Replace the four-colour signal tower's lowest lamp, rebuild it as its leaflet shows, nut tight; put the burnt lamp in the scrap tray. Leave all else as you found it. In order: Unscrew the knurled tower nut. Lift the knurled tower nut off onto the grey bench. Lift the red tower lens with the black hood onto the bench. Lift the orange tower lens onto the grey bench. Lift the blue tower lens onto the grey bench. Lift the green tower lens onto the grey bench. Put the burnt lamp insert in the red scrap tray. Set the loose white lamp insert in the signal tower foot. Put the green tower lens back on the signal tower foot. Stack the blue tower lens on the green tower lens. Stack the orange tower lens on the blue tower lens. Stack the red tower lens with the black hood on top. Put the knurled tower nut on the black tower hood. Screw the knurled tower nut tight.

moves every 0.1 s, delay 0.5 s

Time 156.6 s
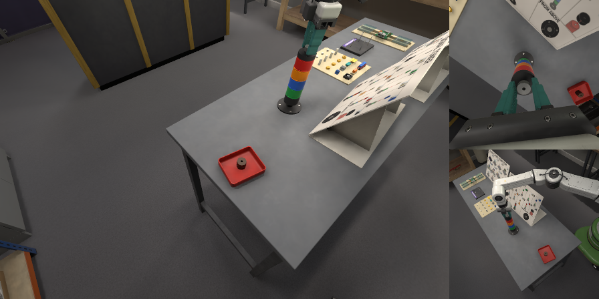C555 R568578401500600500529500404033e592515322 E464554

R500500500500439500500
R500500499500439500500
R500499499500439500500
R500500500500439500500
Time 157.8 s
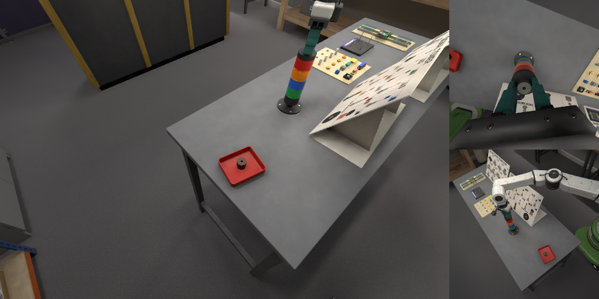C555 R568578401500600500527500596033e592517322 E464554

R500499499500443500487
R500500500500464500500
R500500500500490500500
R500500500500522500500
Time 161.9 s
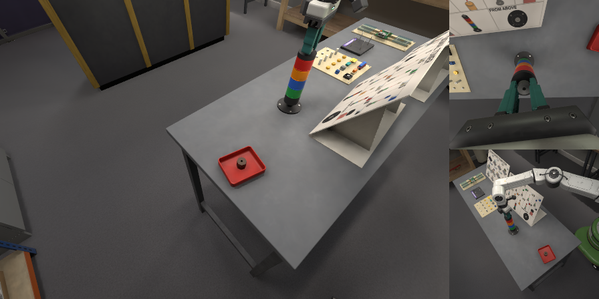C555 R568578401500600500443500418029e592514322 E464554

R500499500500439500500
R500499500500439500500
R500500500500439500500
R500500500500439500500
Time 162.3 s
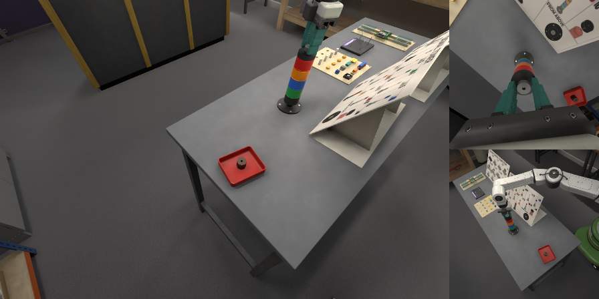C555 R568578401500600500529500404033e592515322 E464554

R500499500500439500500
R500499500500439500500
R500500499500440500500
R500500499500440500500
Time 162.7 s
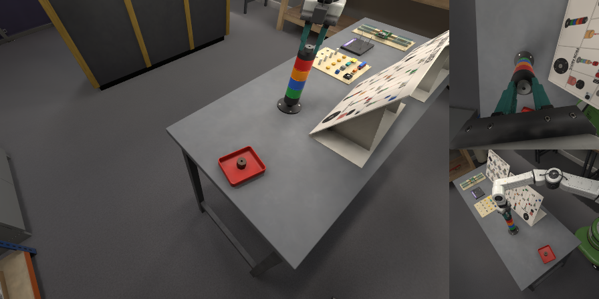C555 R568578401500600500593500463033e592516322 E464554

R500500500500439500500
R500500500500439500500
R500500500500439501500
R500499500500439501500
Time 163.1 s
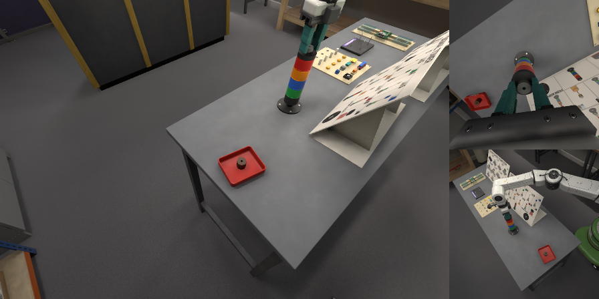C555 R568578401500600500581500559033e592517322 E464554

R500499500500439500500
R500499500500439500500
R500500500500439500500
R500500499500443500487
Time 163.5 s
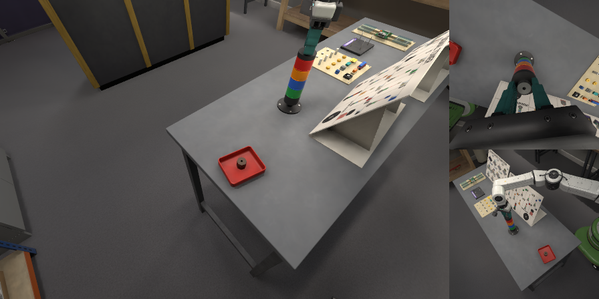C555 R568578401500600500505500600033e592517322 E464554

R500500499500464500500
R500499500500490500500
R500500500500522500500
R500500500500547500500
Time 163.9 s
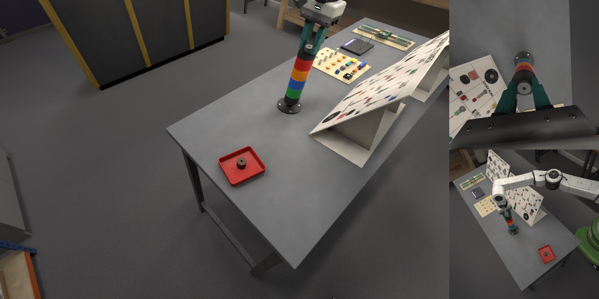C555 R568578402500600500425500566033e592518322 E464554

R500500500500559500500
R501500500500561500500
R500500500500561500494
R501500500500561500500
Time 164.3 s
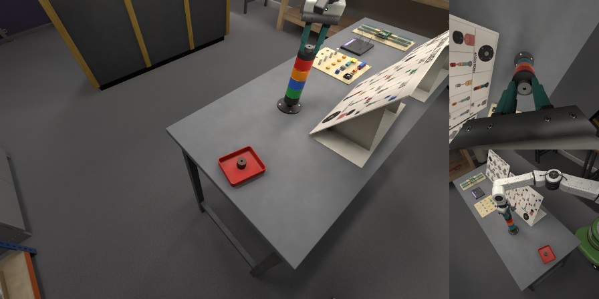C555 R568578401500600500406500534031e592518322 E464554

R500500500500561500500
R501500499500561500500
R501500499500561500500
R501500499500562500500
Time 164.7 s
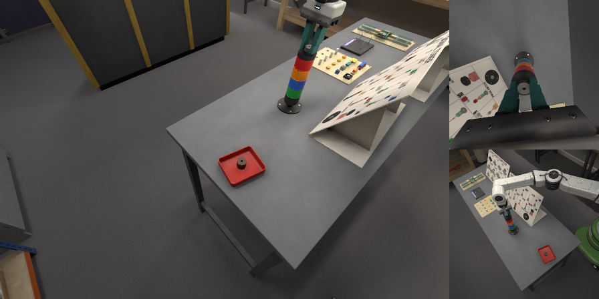C555 R568578401500600500463500593025e592518322 E464554

R501500499499562500500
R500500499499561500500
R500500499500561500500
R500500499500561500500
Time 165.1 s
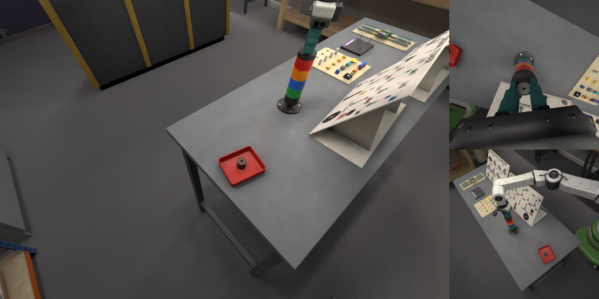C555 R568578401500600500550500587025e593517322 E464554

R501500499500561500500
R501500499499561500500
R500500499499561500500
R500500499500561500500
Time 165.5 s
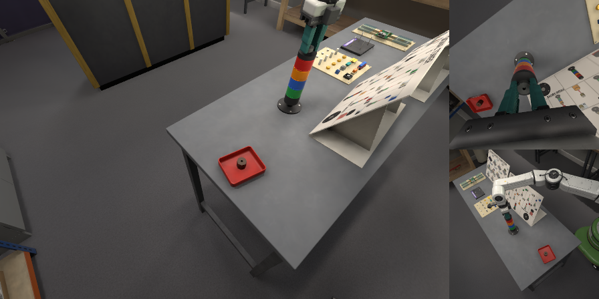C555 R568578401500600500597500526025e592517322 E464554

R500500499500561500500
R500500499500561500500
R500500499500561500500
R500500500500561500500
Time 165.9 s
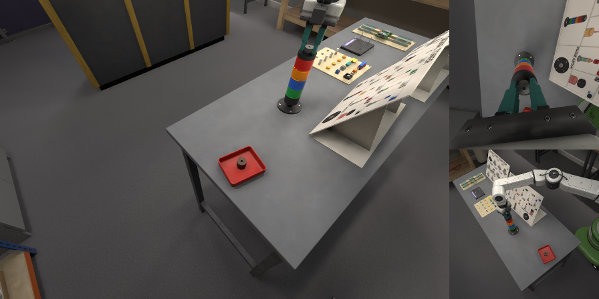C555 R568578401500600500573500432025e592516322 E464554

R500500500500561500500
R500500500500557500500
R500500500500536500500
R500500500500514500500
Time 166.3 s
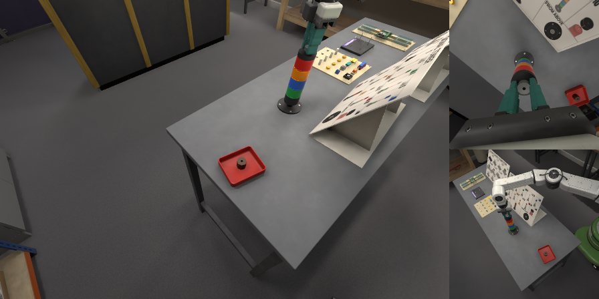C555 R568578401500600500492500400025e592515322 E464554

hold
hold
R500500500500499500510
R500500500500495500508
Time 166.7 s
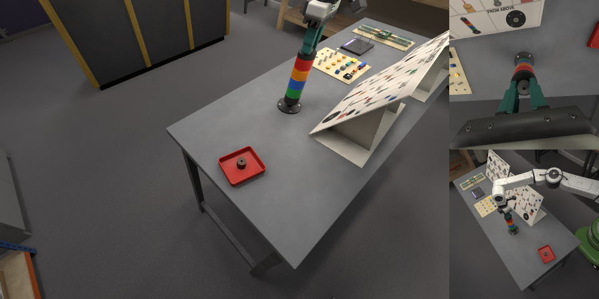C555 R568578401500600500425500433025e592515322 E464554

R500500500500475500500
R500500500500453500500
R500500500500441500500
R501499499500439500500
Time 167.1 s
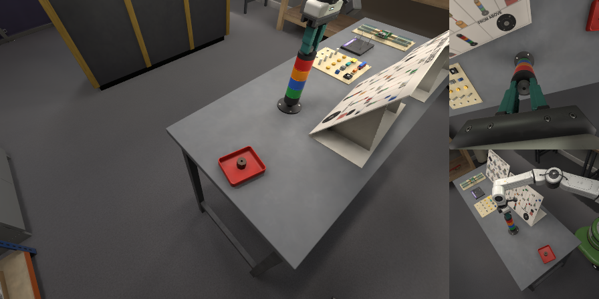C555 R568578401500600500418500443025e592515322 E464554

R501499499500439500500
R500499500500439500500
R499500500500439500500
R499500500500439500500
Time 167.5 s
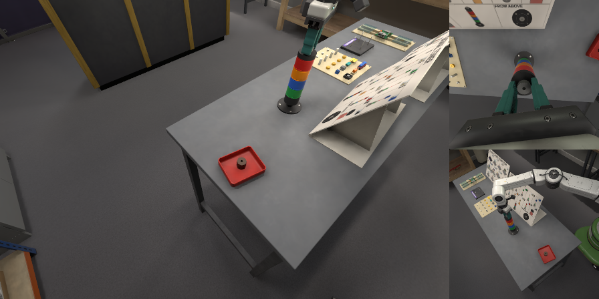C555 R568578401500600500463500407033e592515322 E464554

R500500500500439500500
R500500500500439500500
R500499500500439500500
R500499500500439500500
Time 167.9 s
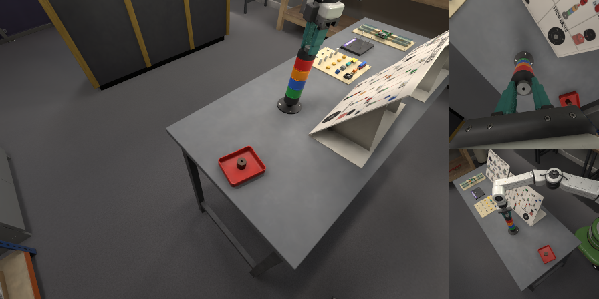C555 R568578401500600500539500408033e592516322 E464554

R500500500500439500500
R500500499500440500500
R500499500500440500500
R500499500500439500500
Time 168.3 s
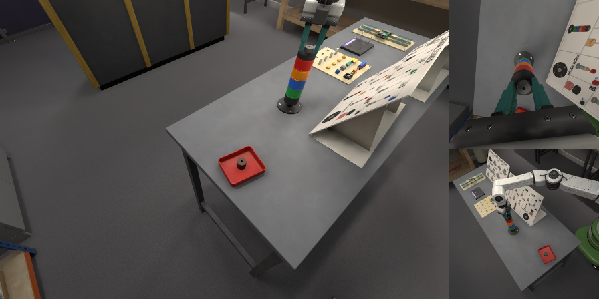C555 R568578401500600500599500484033e592517322 E464554

R500500500500439500500
R501500499500439500500
R501499500500439500500
R500499500500439500500
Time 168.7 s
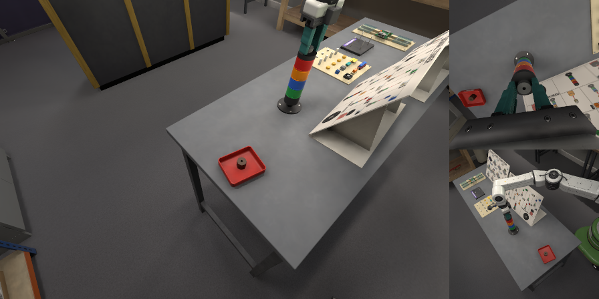C555 R568578401500600500581500558033e592517322 E464554

R499500500500439500500
R500500499499439500500
R500500499499439500500
R500500500500443500481
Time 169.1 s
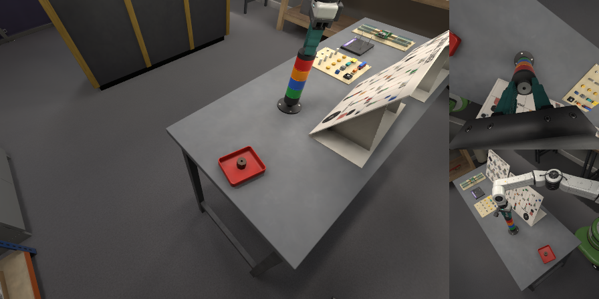C555 R568578401500600500494500600033e593518322 E464554

R500500500500464500500
R500499500500490500500
R500499500500522500500
R500500500500547500500
